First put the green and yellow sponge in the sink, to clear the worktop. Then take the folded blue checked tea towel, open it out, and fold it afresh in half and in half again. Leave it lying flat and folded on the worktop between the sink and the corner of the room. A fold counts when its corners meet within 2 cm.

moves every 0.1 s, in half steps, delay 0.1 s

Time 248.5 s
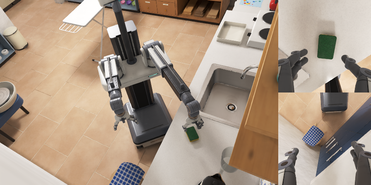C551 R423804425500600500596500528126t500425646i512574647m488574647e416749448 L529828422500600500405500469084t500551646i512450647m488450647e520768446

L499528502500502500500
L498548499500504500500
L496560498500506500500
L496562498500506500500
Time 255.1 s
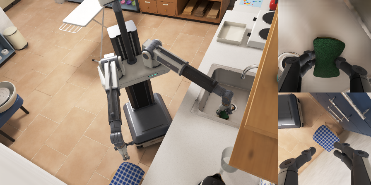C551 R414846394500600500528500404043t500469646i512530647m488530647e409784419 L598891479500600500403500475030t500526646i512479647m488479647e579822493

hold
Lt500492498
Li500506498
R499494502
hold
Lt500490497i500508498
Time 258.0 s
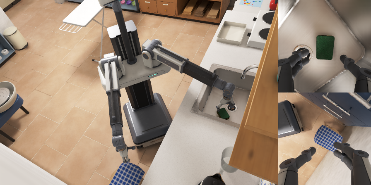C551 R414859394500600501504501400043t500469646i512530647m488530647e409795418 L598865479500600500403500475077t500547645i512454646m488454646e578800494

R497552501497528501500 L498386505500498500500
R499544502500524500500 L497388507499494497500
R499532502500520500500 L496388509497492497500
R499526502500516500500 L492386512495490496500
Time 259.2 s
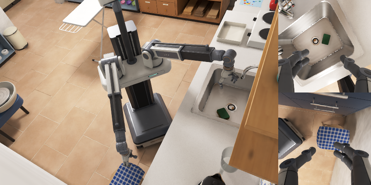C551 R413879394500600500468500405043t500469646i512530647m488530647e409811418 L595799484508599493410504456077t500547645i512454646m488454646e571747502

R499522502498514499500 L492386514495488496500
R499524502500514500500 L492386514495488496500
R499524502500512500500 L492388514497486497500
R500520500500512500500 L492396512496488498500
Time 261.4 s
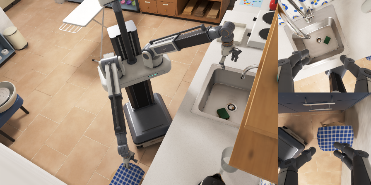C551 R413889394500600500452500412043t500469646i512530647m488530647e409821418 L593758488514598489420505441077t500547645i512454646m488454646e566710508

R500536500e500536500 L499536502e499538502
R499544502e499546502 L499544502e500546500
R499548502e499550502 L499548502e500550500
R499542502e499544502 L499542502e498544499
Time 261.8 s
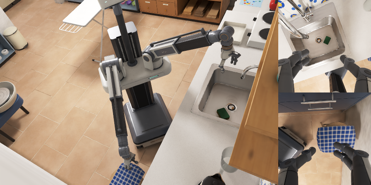C551 R413897394500600500452500412043t500469646i512530647m488530647e409828417 L593766488514598489420505441077t500547645i512454646m488454646e566718508

R499538502e499540502 L498538504e498542499
R499536502e499540502 L498536504e500540500
R500536500e499538502 L498536504e497540501
R500538500e499542502 L499538502e500542500
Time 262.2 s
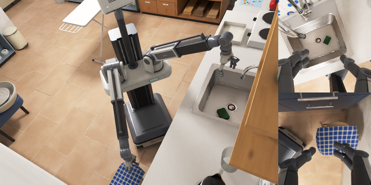C551 R413907394500600500452500412043t500469646i512530647m488530647e409839417 L593776488514598490420505441077t500547645i512454646m488454646e566729508

R499540502e499544502 L497540501e500544500
R499542502e499546502 L497542501e498546499
R499548502e499550502 L499548502e498550499
R499548502e499550502 L499548502e500550500
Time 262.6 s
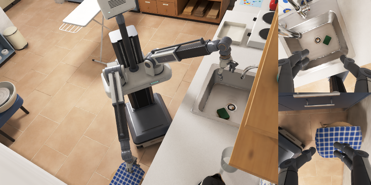C551 R414915394500600500452500412043t500469646i512530647m488530647e409846418 L593784488514598489420505441077t500547645i512454646m488454646e566736508

R499540502e499542502 L499540502e499542502
R500536500e499540502 L499536502e500540500
R500540500e499544502 L498540504e500544500
R499536502e499538502 L499536502e500540500
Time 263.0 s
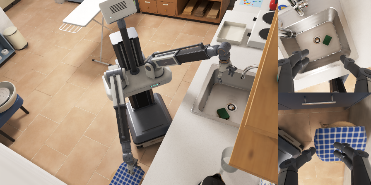C551 R414924394500600500452500412043t500469646i512530647m488530647e409856417 L593793488514598489420505441077t500547645i512454646m488454646e566745508

R499538502e499542502 L499538502e500542500
R497544501e497546501 L499544502e498546499
R500542500e497544501 L497542503e497546501
R500540500e499542502 L499540502e497542501
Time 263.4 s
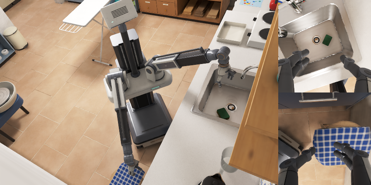C551 R413933394500600500452500412043t500469646i512530647m488530647e409865417 L593802488514598490420505441077t500547645i512454646m488454646e566754508

R499540502e499542502 L499540502e499544497
R499540502e499542502 L499540502e499544497
R499538502e499540502 L499538502e500542500
R500534500e499538502 L499532502e500536500
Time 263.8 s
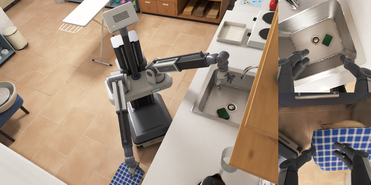C551 R413943394500600500452500412043t500469646i512530647m488530647e409876417 L593812488514598490420505441077t500547645i512454646m488454646e566765508

R500526500e499530502 L499524502e500530500
R499514502 L497514503
R499506502 L497506503
hold
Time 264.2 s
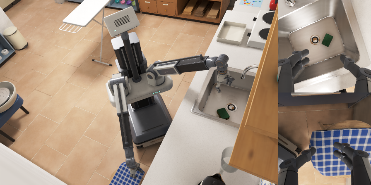C551 R414948394500600500452500412043t500469646i512530647m488530647e409880418 L593817488514598490420505441077t500547645i512454646m488454646e566769508

L499500502
hold
hold
R497512501
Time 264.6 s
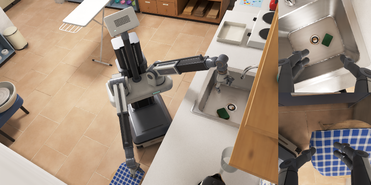C551 R414948394500600500452500412043t500469646i512530647m488530647e409880417 L593817488514598489420505441077t500547645i512454646m488454646e566769508

R497530501
R497552501
R497562501498500499500
R497556501
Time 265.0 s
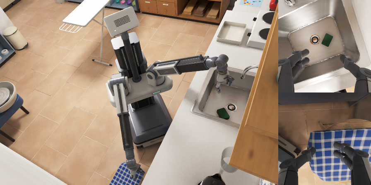C551 R413956394500600500452500412043t500469646i512530647m488530647e409885417 L593817488514598489420505441077t500547645i512454646m488454646e566769508

R497536501 L499498502
R497516501
hold
hold
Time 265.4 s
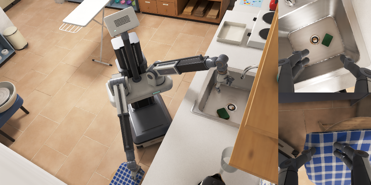C551 R413963394500600500452500412043t500469646i512530647m488530647e409893417 L593817488514598489420505441077t500547645i512454646m488454646e566769508

hold
R500500500
R500504500
R499508502
R499508502
R500498500
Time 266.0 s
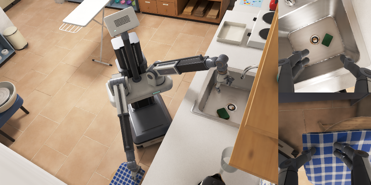C551 R413964394500600499452499412043t500469646i512530647m488530647e409894417 L593817488514598489420505441077t500547645i512454646m488454646e566769508

R499496502t500499500
hold
hold
hold
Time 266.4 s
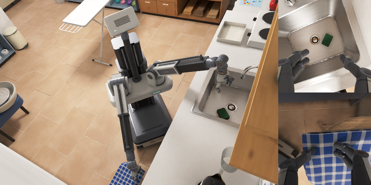C551 R413964394500600499452499412044t500469646i512530647m488530647e409893417 L593817488514598490420505441077t500547645i512454646m488454646e566769508

hold
Rt500501500i500499500m500499500
Rt500505500i500495500m500495500
hold
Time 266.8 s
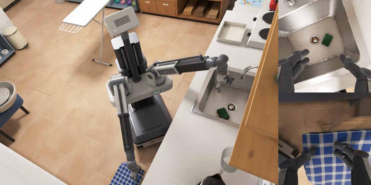C551 R413964394500600500452500412042t500470646i512529647m488529647e409893417 L593817488514598489420505441077t500547645i512454646m488454646e566769508

Rt500505500i500495500m500495500
Rt500505500i500495500m500495500
Rt500506500i500495500m500495500
Ri500495500m500495500
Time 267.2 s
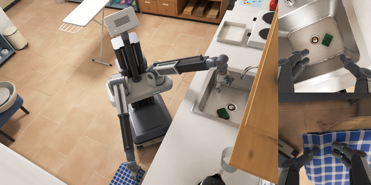C551 R413964394500600500452500412031t500476646i512525647m488523647e409893417 L593817488514598489420505441077t500547645i512454646m488454646e566769508

Rt500506500i500494500m500495500
Rt500506500i500494500m500495500
Rt500506500i500494500m500495500
Rt500506500i500494500m500495500
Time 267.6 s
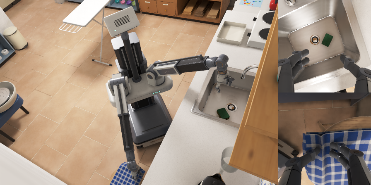C551 R413964394500600500452500412021t500481646i512520647m488518647e409893417 L593817488514598489420505441077t500547645i512454646m488454646e566769508

Rt500506500i500494500m500495500
Rt500506500i500493499m500495500
Rt500506500i500493499m500495500
Rt500506500i500493499m500495500
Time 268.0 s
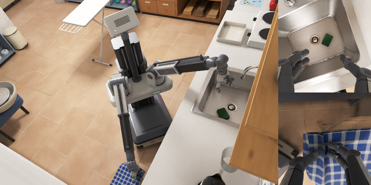C551 R413964394500600499452500412009t500488646i512515647m488513647e409893417 L593817488514598489420505441077t500547645i512454646m488454646e566769508

Rt500506500i500494500m500495500
Rt500506500i500494500m500494500
Rt500507499i500493499m500493499
Rt500503499i500492499m500492499
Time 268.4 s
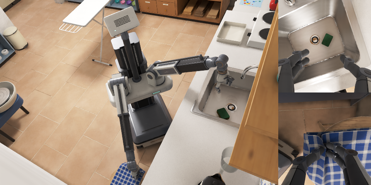C551 R413964394500600499452500412003t500491647i512511648m488511648e409893417 L593817488514598489420505441077t500547645i512454646m488454646e566769508

Ri500491498m500496498
Rt500506498i500496498m500495498
Rt500518492i500487494m500486494
Rt500529484i500480489m500478489
Rt500533478i500474486m500473485
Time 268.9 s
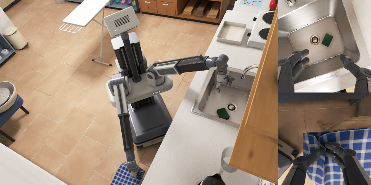C551 R413964394500600500452500412000t500494646i512507647m488507647e409893417 L593817488514598489420505441077t500547645i512454646m488454646e566769508

R500500500i500477487
hold
Rt500529480m500477487
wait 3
R500498500 L499494502
R500490500e498492499 L499488502e501492498
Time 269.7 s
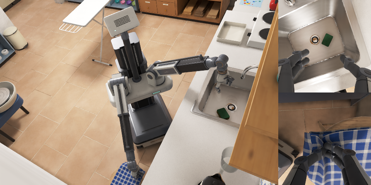C551 R413964394500600500452500412000t500496646i512506646m488506646e409893417 L593817488514598489420505441077t500547645i512454646m488454646e566769508

R500480500e498482499 L499480502e500482500
R499470502e498472499 L499470502e500472500
R499462502e500464500 L499460502e500462500
R499452502e500454500 L497452501e500454500
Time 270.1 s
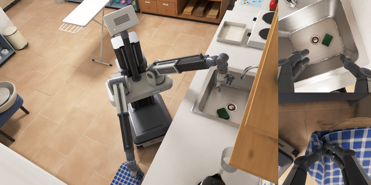C551 R413960394500600500452500412000t500496645i512506646m488506646e409888417 L593813488514598490420505441077t500547645i512454646m488454646e566764508

R500442500e500446500 L497442501e500446500
R500436500e500442500 L499438502e500442500
R500448500e500452500 L499448502e501452498
R499454502e498456499 L498454504e500456500
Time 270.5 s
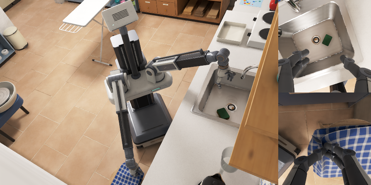C551 R413948394500600500452500412000t500496645i512506646m488506646e409877417 L593801488514598490420505441077t500547645i512454646m488454646e566753507

R499454502e498456499 L499454502e500456500
R499452502e498454499 L499452502e500454500
R500452500e498456499 L499452502e500454500
R500452500e500454500 L499450502e500454500
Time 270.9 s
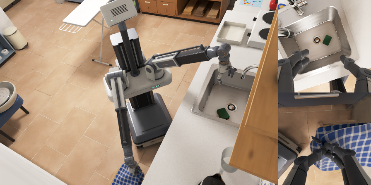C551 R413940394500600500452500412000t500496645i512506646m488506646e409870417 L593793488514598490420505441077t500547645i512454646m488454646e566746508

R500454500e500456500 L498452504e500456500
R499452502e500456500 L498452504e500456500
R499458502e500460500 L499458502e500460500
R499460502e498462499 L499460502e499462497
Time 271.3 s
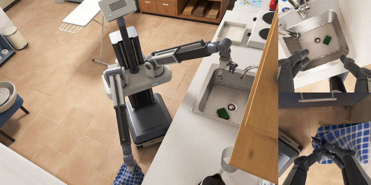C551 R413931394500600500452500412000t500496645i512506646m488506646e409861417 L593784488514598490420505441077t500547645i512454646m488454646e566736508

R500456500e498458499 L499458502e500460500
R499452502e498454499 L499454502e500456500
R499452502e500456500 L499452502e500454500
R499458502e498460499 L497456501e500458500
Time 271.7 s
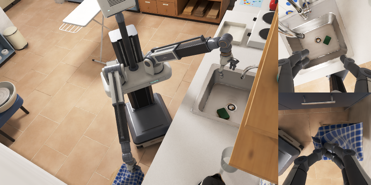C551 R413923394500600500452500412000t500496645i512506646m488506646e409852417 L593775488514598490420505441077t500547645i512454646m488454646e566728508

R500456500e499458497 L497454503e500458500
R500452500e498456499 L498454504e500456500
R499450502e500454500 L498452504e500454500
R499450502e500454500 L499450502e503454499
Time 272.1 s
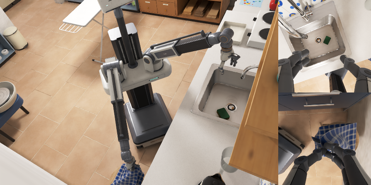C551 R413912394500600500452500412000t500496645i512506646m488506646e409841417 L593765488514598490420505441077t500547645i512454646m488454646e566717508

R499454502e498456499 L499452502e500454500
R499458502e498460499 L499456502e499458497
R499464502e498464499 L499464502e500466500
R499472502e500472500 L499472502e500474500
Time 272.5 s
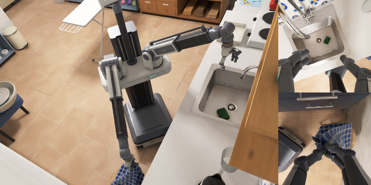C551 R413905394500600500452500412000t500496645i512506646m488506646e409834417 L593757488514598490420505441077t500547645i512454646m488454646e566710508

R500482500 L497484503
hold
L499496502
hold
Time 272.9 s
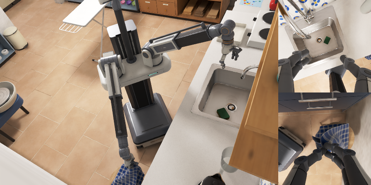C551 R413901394500600500452500412000t500496645i512506646m488506646e409831417 L593754488514598489420505441077t500547645i512454646m488454646e566706508

hold
hold
hold
R499474502 L492500503t500494500i500507500m500507500
R499448502 L487504501t500489500i500512500m500512500
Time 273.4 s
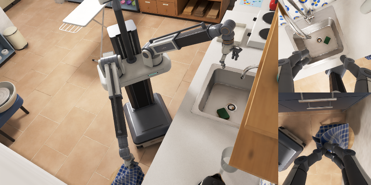C551 R413900394500600500452500412000t500496645i512506646m488506646e409829417 L592754488514598490420505441075t500547645i512455646m488455646e566706508

R499416502 L480508500500502500500t500489500i500512500m500512500
R499394502 L476512500t500488500i500511500m500511500
R499382502 L472514499500504500500t500496500i500503500m500503500
R497382501 L470514498t500486497i500511498m500511498
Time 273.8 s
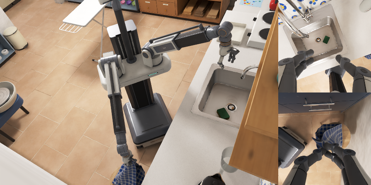C551 R413880394500600499452499412000t500496645i512506646m488506646e409813418 L588757487514598489419505442049t500534645i512467647m488467646e562709508

R497382501 L472514499499502502500t500498500i500502500m500502500
R497382501 L472514499499502502500t500487497i500510498m500510498
R499382502 L472514499t500503501i500498501m500498501
R499384502 L472514499500504500500t500503501
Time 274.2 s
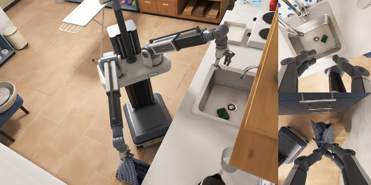C551 R413857394500600499452499412000t500496645i512506646m488506646e408793419 L582761487513599489418504443034t500525644i512474645m488474645e557713507

R499384502 L472514499
R499384502 L474514499
R499384502 L474514499497502501500
R500384500500502500500 L472514499
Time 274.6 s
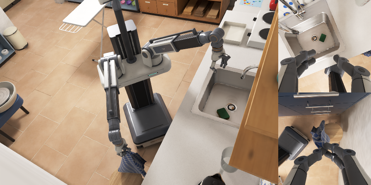C551 R413836394500600499452499412000t500496645i512506646m488506646e408778419 L578764486513599489417505444043t500531645i512470647m488470646e553715507

R498382499 L472514499500504500500
R499382497499502497500 L472514499
R497384497491508491500 L476512500500502500500
R497384497482516487500 L479510502
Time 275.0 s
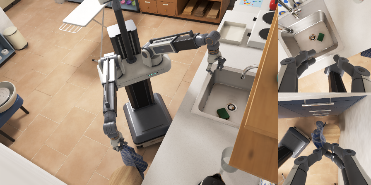C551 R413813393501600498451499413000t500496645i512506646m488506646e408758419 L572767485513599488416504446044t500531645i512470647m488470646e549719508

R497384497476522485500 L482508501499502502500
R498384495475522482500 L482508501
R498386495475520482500 L481508498500502500500
R499386493474520484500 L480508500500502500500
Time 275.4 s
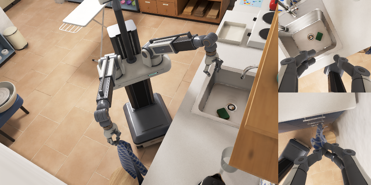C551 R413789391511598481438492422000t500496645i512506646m488505646e403739426 L569770485512599488415504447044t500531645i512470647m488470646e546721508

R499386493474522484500 L482508501
R499386493475522482500 L482510501500502500500
R499386493475520482500 L481510498
R497386492474520484500 L480508500497502501500
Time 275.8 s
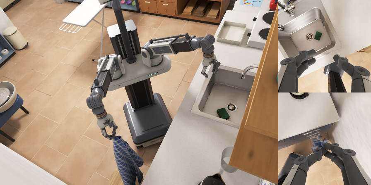C551 R413766389518591462426487434000t500496645i512506646m488505646e400723434 L565772484512599488415504448044t500531645i512470647m488470646e542723508

R499386493474520484500 L482508501497502501500
R501386492475520482500 L482508501500502500500
R501386492475522482500 L483510499500502500500
R500386491475522482500 L481510498
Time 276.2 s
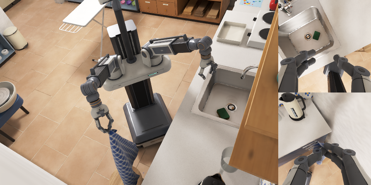C551 R413743386521580444416486448000t500496645i512506646m488505646e398708441 L561774484511599487414503449044t500531645i512470647m488470646e539725508

R499386493474520484500 L480508500500502500500
R499386493474520484500 L482508501500502500500
R501386492474522484500 L482508501
R503386493474522484500 L483508499499502502500
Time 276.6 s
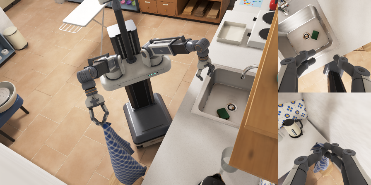C551 R413716383520565427407490466000t500497645i512506646m488504646e399692448 L557777483511599487413503450044t500531645i512470647m488470646e535728508

R507388494473522481500 L481508498
R513390495471522481500 L480510500500502500500
R529392498471520482500 L476512500500502500500
R547400503471516482500 L472516499
